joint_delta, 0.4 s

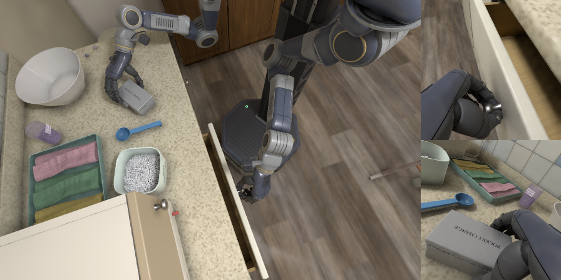R joints 76 20 -50 112 47 -79 -12, 467 -293 204, 20 27 -94, 97 6 22, 83, tips 15 -2 124, 21 96 125, 4 97 125, -12 97 122, -28 98 106. L joints 83 -37 -52 111 -12 -51 38, 430 208 56, 42 -45 -79, -43 -87 26, 9, tips 20 -38 122, 20 -59 125, 4 -64 126, -12 -56 122, -28 -58 109. Torso joints 583. Camera 515 264 818, -18 -33 -93, -71 70 -11

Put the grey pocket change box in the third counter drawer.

R500499500501499500500486t500508500i500492500m500492500r500492500l501488503 L396483713576674483366491t500468483i500518492m501512495r500500500l500500500
